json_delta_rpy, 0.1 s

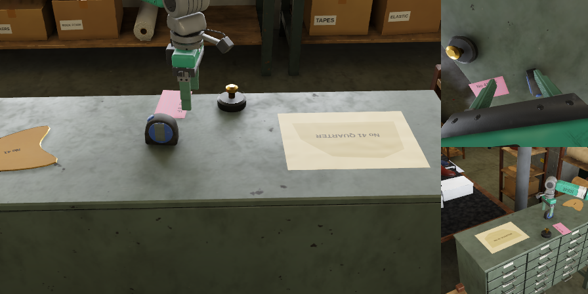R 448 -35 99, 0 0 -100, -16 -99 0, 80. Base. Camera 508 -1096 728, 0 81 -59, 100 -1 -1

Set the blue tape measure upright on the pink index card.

{"arm": {"position": {"x": -16.1, "y": -10.7, "z": -0.2}, "rotation": {"roll": 0.2, "pitch": 0.2, "yaw": 0.8}}}
